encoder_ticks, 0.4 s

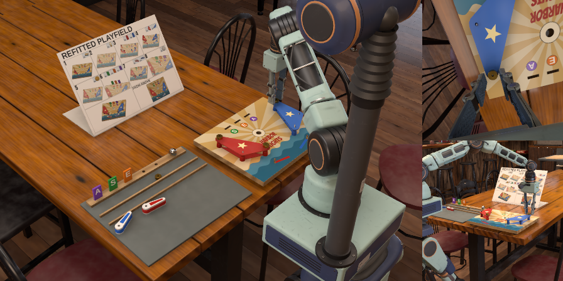R joints 29 64 -26 58 26 63 -52, 525 -428 88, 0 0 -100, 2 100 0, 30. Torso joints 364. Base. Camera -446 907 1154, 55 -57 -61, -72 -69 0
2376,2773,1755,2709,2341,2764,1457,30,364,0,0,2048

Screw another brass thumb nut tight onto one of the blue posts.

2422,2753,1862,2721,2233,2742,897,30,366,0,0,2048
